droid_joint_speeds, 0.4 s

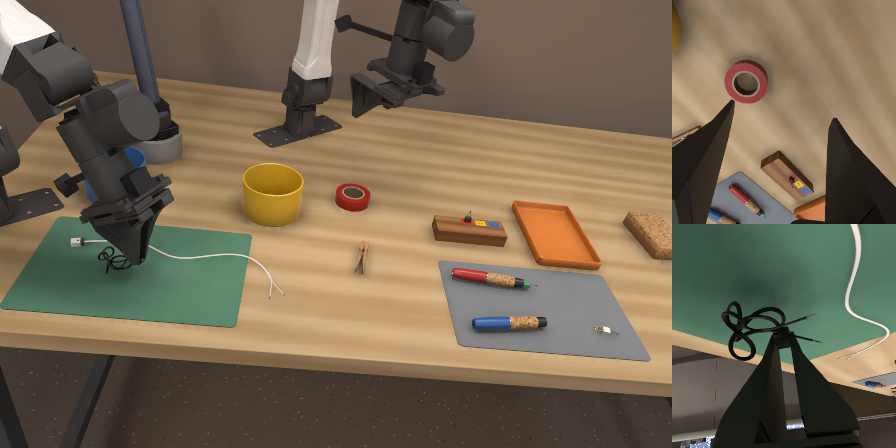R joints 27 -18 142 24 92 4, 298 -179 858, 48 22 -85, -39 92 2, 11. L joints 7 3 93 87 89 7, 284 265 981, -6 -1 -100, -1 100 -1, 75. Camera 879 -411 1379, -55 59 -59, 65 74 13

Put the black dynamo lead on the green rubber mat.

[0.00, 0.03, 0.07, -0.12, 0.00, -0.01, 0.99, 0.00, 0.00, 0.00, 0.00, 0.00, 0.00, 0.00]
